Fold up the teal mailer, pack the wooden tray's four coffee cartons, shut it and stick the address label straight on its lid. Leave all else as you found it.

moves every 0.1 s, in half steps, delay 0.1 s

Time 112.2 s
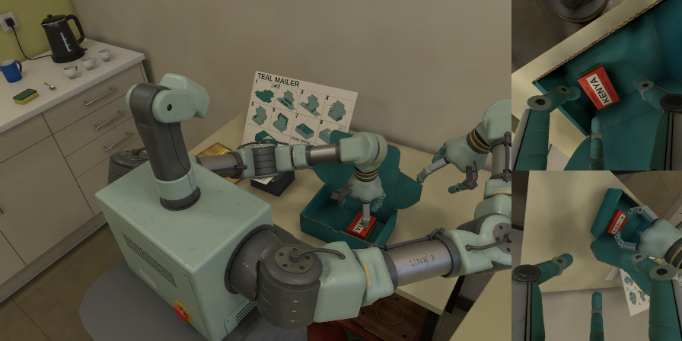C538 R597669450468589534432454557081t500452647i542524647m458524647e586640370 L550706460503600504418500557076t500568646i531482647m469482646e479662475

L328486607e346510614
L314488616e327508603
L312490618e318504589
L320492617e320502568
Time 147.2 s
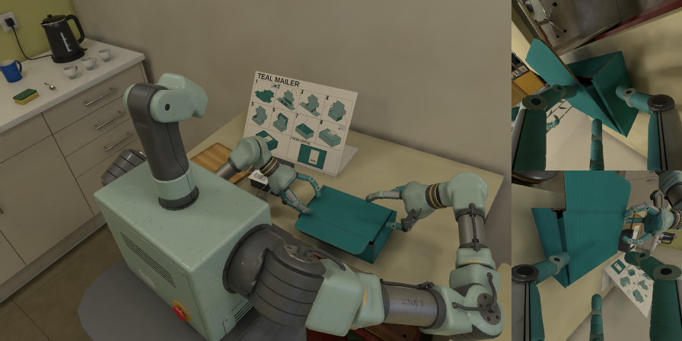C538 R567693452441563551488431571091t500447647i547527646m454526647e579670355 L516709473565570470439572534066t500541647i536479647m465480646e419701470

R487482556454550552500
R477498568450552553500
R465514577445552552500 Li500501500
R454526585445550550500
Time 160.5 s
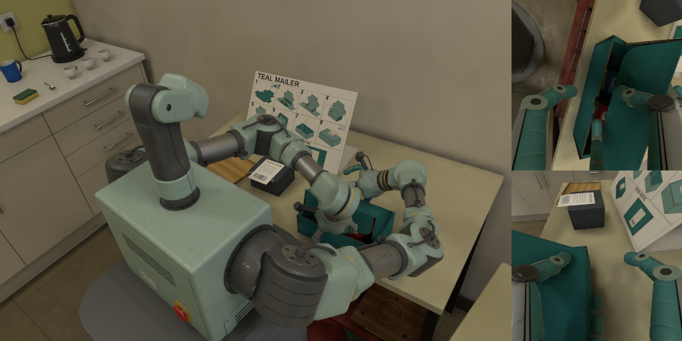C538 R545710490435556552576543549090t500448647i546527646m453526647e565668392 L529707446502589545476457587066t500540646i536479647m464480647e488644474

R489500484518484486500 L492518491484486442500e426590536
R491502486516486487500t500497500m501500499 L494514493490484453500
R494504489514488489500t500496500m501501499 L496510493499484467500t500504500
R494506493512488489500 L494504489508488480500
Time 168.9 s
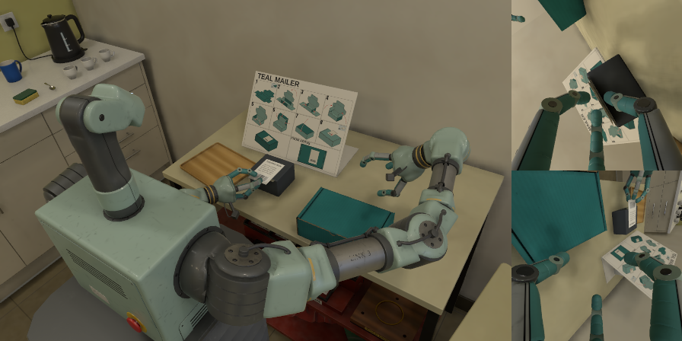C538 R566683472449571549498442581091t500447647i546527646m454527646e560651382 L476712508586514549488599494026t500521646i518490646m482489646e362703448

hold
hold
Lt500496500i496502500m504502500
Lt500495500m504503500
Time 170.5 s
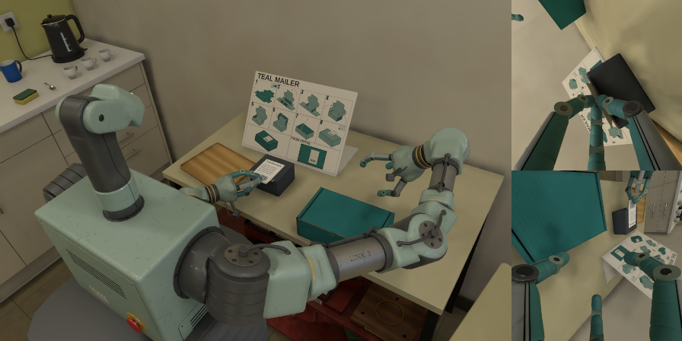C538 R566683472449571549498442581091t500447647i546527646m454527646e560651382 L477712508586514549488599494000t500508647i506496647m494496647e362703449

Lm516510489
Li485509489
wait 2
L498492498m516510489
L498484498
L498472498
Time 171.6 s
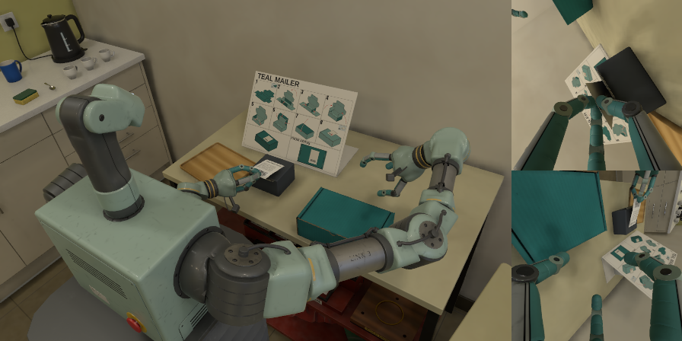C538 R566683472449571549498442581091t500447647i546527646m454527646e560651382 L477705508586514549488599494000t500507646i506496646m494496646e362702451

L498414488496500501500
L525418485484500513500
L561430481469502529500
L598444478456502542500
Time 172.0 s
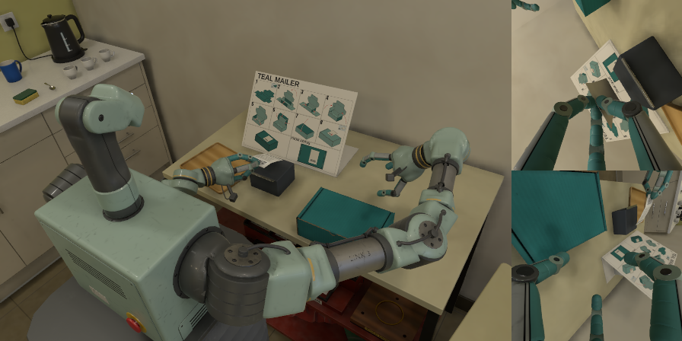C538 R566683472449571549498442581091t500447647i546527646m454527646e560651382 L478692507585519548485598489000t500507646i506496646m494496646e361698456

L619456473449504549500
L628464467446504554500
L644466456448504554500
L663468440451504551500
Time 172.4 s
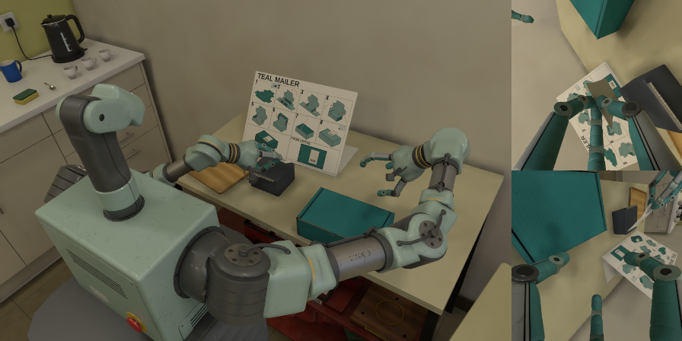C538 R566683472449571549498442581091t500447647i546527646m454527646e560651382 L498687503576553537459584463000t500507646i506496646m494496646e385688475

L667480410472502530500
L657498382501500504500
L625518366528496476500e599542426
L597526366543496459500e553574411
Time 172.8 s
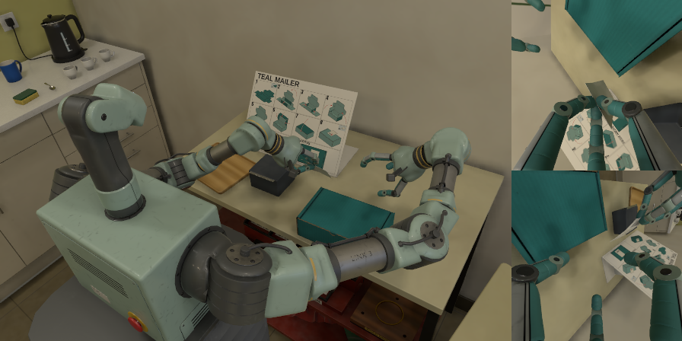C538 R567683472449571549498442581091t500447647i546527646m454527646e560651382 L524685488567569528447571453000t500507646i506496646m494496646e420677478

L574526372549496451500e525584405
L563528379551496449500e518586398
L560528384551496449500e518574398
L549524400544498456500
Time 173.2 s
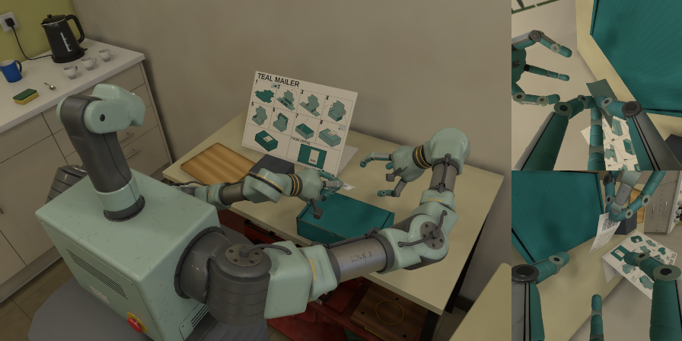C538 R566683471449571549498442581091t500447647i546527646m454527646e560651382 L538689467580539545470592473000t500507646i506496646m494496646e428689463

L529514435529500472500
L510502469
hold
L496496501
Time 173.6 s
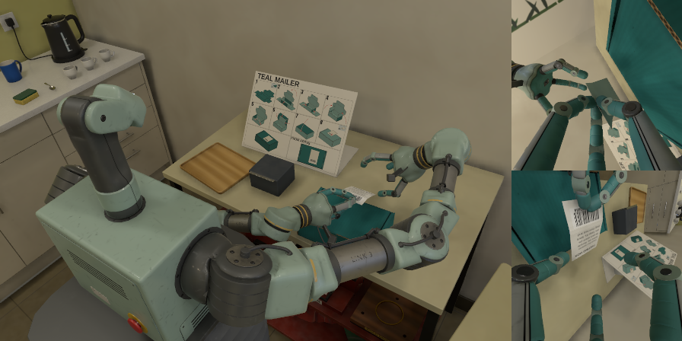C538 R566683471449570549498442581091t500447647i546527646m454527646e560651382 L544692457585519550485598488000t500507646i506496646m494496646e429697451

hold
hold
hold
R486504503 L493506493495500503500
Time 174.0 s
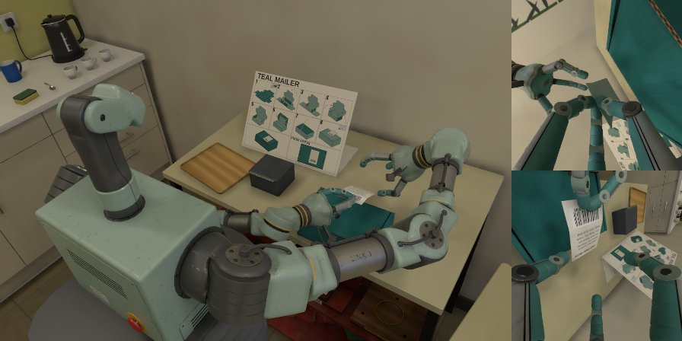C538 R566683472449571549498442581091t500447647i546527646m454527646e560651382 L544692457585519550485598488000t500507646i506496646m494496646e429697451

R475510509 L487514486489498508500
R462518514 L481524479484498511500
R457520517 L481528475480498514500
R453524518 L481530477479498515500
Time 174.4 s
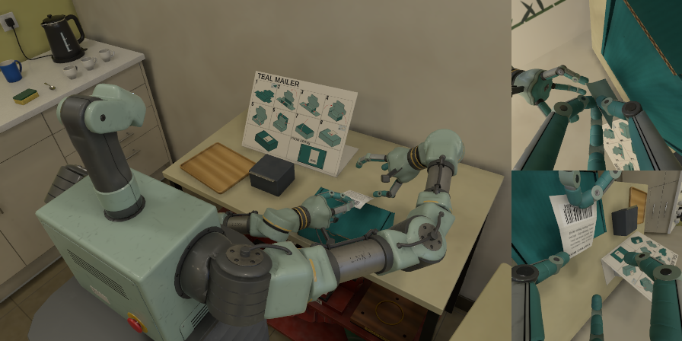C538 R563685473449571549498442581091t500447647i546527646m454527646e560652382 L542695455583525549481597483000t500507646i506496646m494496646e429698449

R451526520 L483528479477498515500
R453528520 L486526482477500515500
R457530517 L489526484477500515500e507502493
R466530511 L489524488479500515500
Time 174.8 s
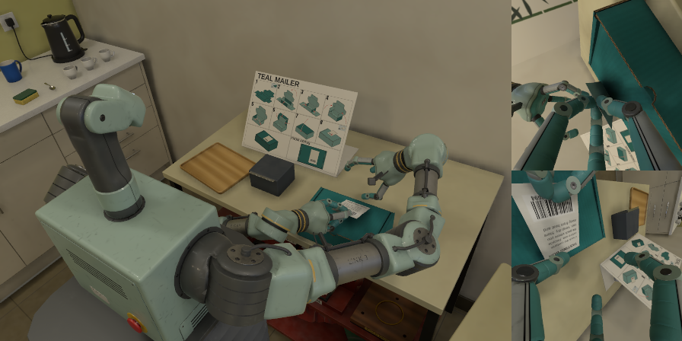C538 R556690477449571549498442581091t500447647i546527646m454527646e558656383 L540700451580539545473591470000t500507646i506496646m494496646e429700445

R473532506 L490520490480500512500
R482536500 L493512493486500509500
R487540497
R491540494
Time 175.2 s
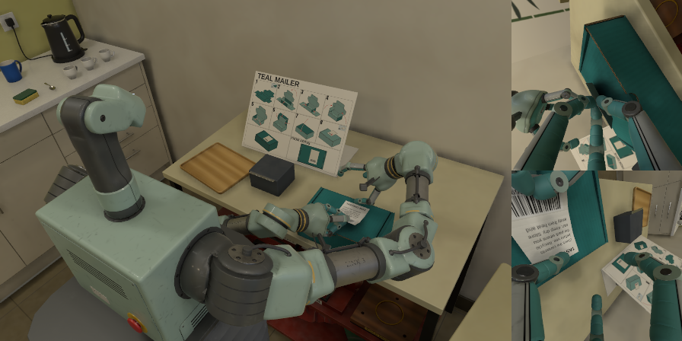C538 R552696478449570549498442581091t500447647i546527646m454527646e556660383 L538704450577549541467586461000t500507646i506496646m494496646e430701444

R493538493
R495524495
hold
hold
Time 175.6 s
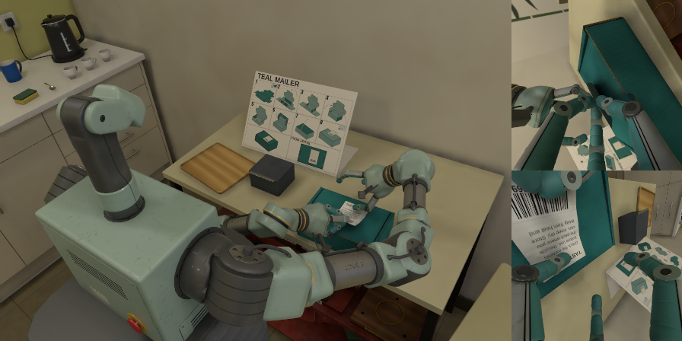C538 R551701477448570549498442581089t500449646i546527646m454527646e555664383 L538704450577549540466585460000t500507646i506496646m494496646e430701444

hold
Rt500496500
Rt500495500
hold
Rt500494501
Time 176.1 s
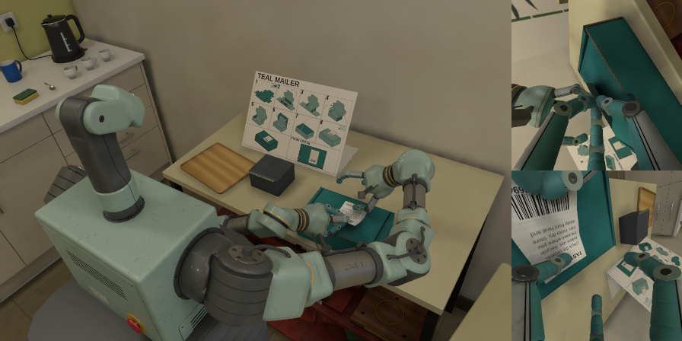C538 R551702477448571549498442582089t500450646i546527646m454527646e555664383 L538704450577549540466585460000t500507647i506496646m494496646e430701444

L496496499
Rt500493501
hold
Rt500493500
Rt500493500
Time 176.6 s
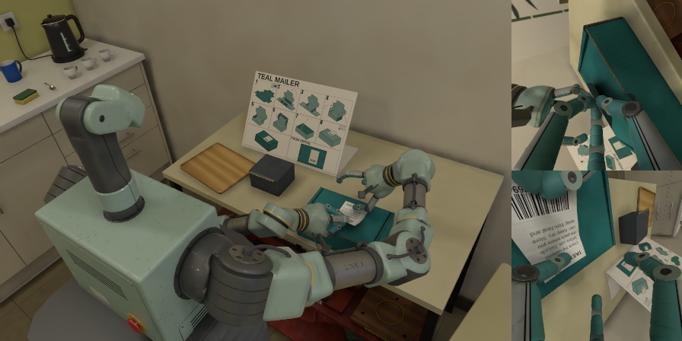C538 R551701477448571549498442582089t500449647i546527646m454527646e555664383 L538704450577549540466585460000t500507647i506496646m494496646e430701444

Rt500492500
hold
Lt500493496i492505495m509505495
Rt500492500 Lt500500499i499500500m501500500
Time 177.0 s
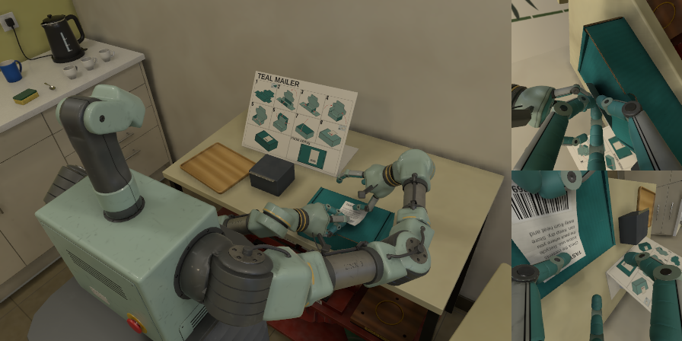C538 R551701477448571549498442582089t500449646i546527646m454527646e555664383 L538704450577549540466585460000t500507647i506496646m494496646e430701444

Rt500491500 Lt500502500i501499500m499499500
Lt500502500i502499500m498499500
Lt500503499i503498499m497498499
Lt500507500i507496500m493496500
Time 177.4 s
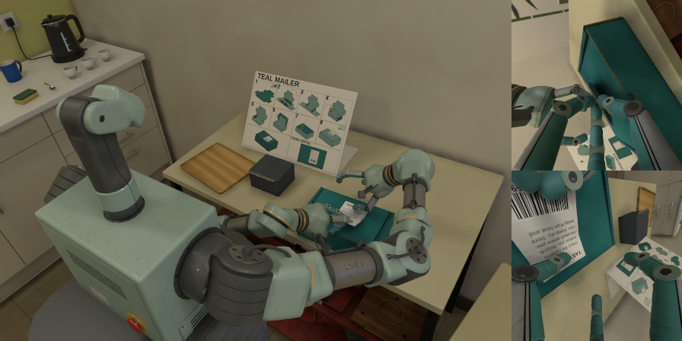C538 R551701477448570549498442582090t500448646i546527646m454527646e555664383 L538704450577549540466585460002t500510647i508495647m493495647e430701444

Rt500491500 Lt500507499i506497500
Lt500506499
R497508496t500490500 Lm497499500
Li501500500
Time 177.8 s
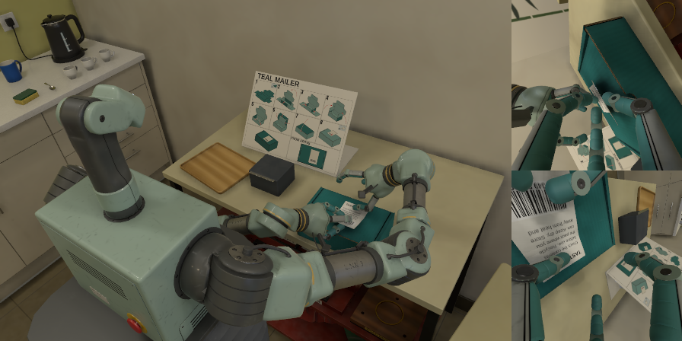C538 R551701477448570549498442582090t500448646i546527646m454527646e555664383 L538704450577549540466585460018t500520647i514491646m486492647e430701444

hold
Lt500499500
L498498500493500504500t500498500
L500496502480500512500t500497500
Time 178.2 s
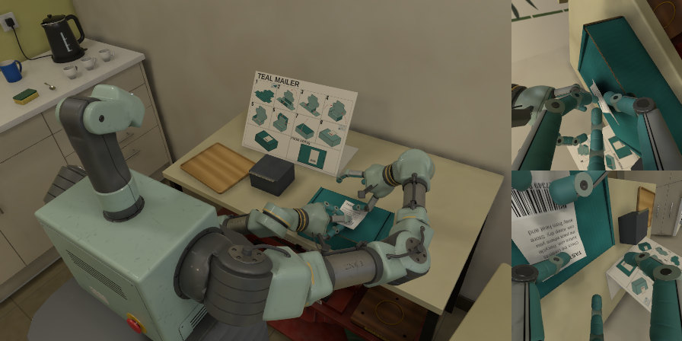C538 R551701477448570549498442582090t500448646i546527646m454527646e555664383 L538704450577549541466585460020t500520646i514491646m485491647e430701444

L501496506468500521500
L504498507461500527500t500498500e543474501
Rt500490500 L504500507459500527500
L504500507459500527500
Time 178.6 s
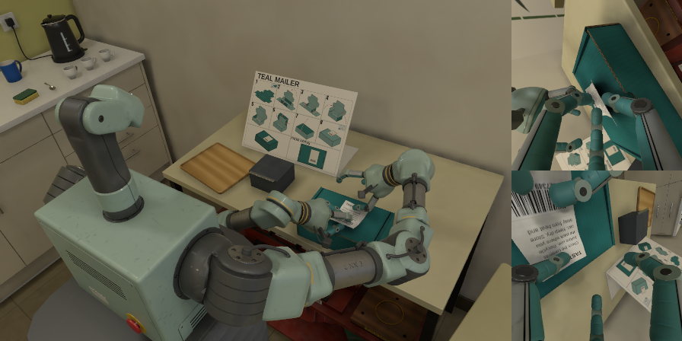C538 R551701477448570549498442582090t500448646i546527646m454527646e555664383 L538705450572561533459575449018t500517646i514492646m485491647e434699443

L501500504464500524500
Rt500489500 L498498500471500518500
L495500495482500512500
L494498493
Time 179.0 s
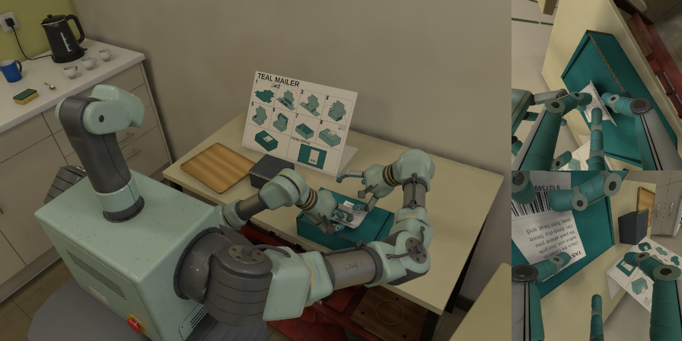C538 R551701477448570549498442582090t500448646i546527646m454527646e555664383 L539706451562576518449557435017t500517646i514492646m485491647e441694443

R497508496t500490500 L491496488
L489496486
L486494480
L481494475
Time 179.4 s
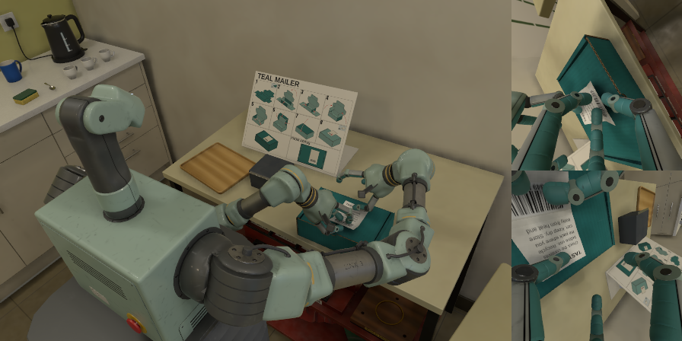C538 R551701477448570549498442582090t500447646i546527646m454527646e555663383 L538706449560579515448553433017t500516646i514492646m485491647e441694442

L481494477
Rt500491500 L487494484
hold
hold
